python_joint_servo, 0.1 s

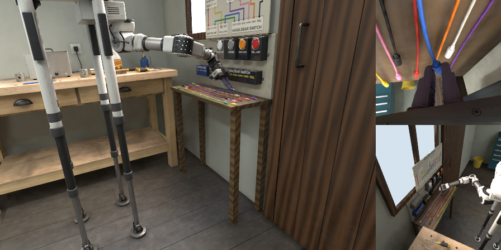R joints 64 85 -102 103 46 -96 114, 763 -243 817, 20 -61 -77, 95 30 1, 11. Torso joints 614. Base. Camera -113 -1271 1061, 46 82 -33, 86 -50 -5
arm.servo_j([1.125, 1.491, -1.776, 1.806, 0.807, -1.668, 1.994])
arm.gripper.move(0.011)
torso.move(0.614)
base.move(0.000, 0.000, 0.000)

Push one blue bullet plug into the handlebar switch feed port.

arm.servo_j([1.159, 1.509, -1.781, 1.882, 0.779, -1.588, 1.889])
arm.gripper.move(0.000)
